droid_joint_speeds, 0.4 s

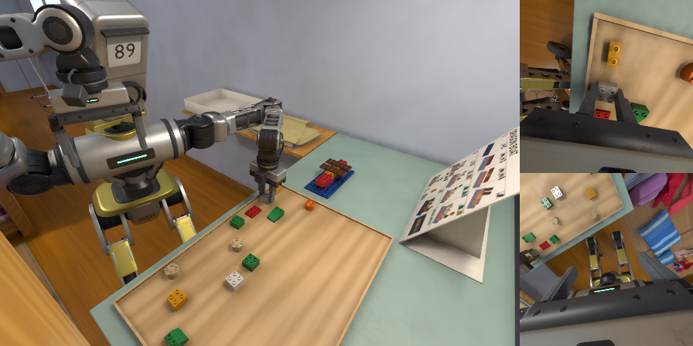R joints 158 20 -106 95 -27 98 -110, 270 -45 319, 0 0 -100, 0 -100 0, 110. L joints 83 97 -76 138 95 -93 -33, 261 345 27, 0 0 -100, 96 27 0, 30. Torso joints 216. Base. Camera 793 -50 563, -69 47 -56, 56 83 1

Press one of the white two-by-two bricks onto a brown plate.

[0.00, 0.00, 0.00, 0.00, 0.00, 0.00, 0.00, 0.00, 0.11, 0.06, 0.18, -0.12, 0.19, -0.21, -0.15, 1.00, 0.000, 0.000, 0.000, 0.000]
